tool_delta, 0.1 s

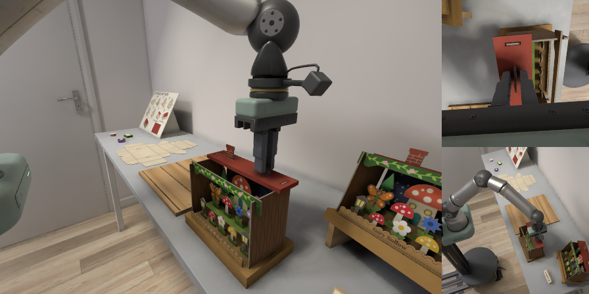R 80 146 352, 0 100 0, -80 0 -61, 13. Base. Camera 315, 0 30 95, 100 1 0

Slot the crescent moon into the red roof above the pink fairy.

R500500499500500500500 B500500500
